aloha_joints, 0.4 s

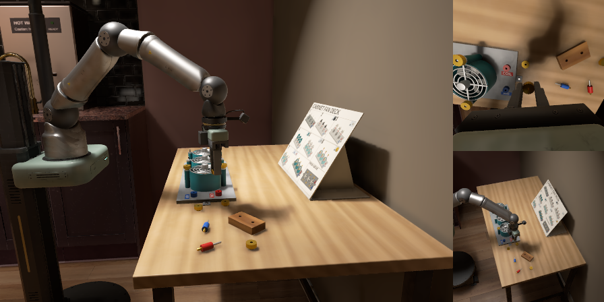R joints 31 47 3 74 -2 59 -41, 587 -314 119, 0 0 -100, 22 -97 0, 23. Torso joints 532. Camera 559 -1179 374, 7 97 -23, 100 -7 -2
[0.548, 0.816, 0.045, 1.299, -0.036, 1.026, -0.724, 0.21, 0.532]

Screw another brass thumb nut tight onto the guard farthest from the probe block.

[0.566, 0.677, 0.246, 1.581, -0.187, 0.910, -1.309, 0.00, 0.532]
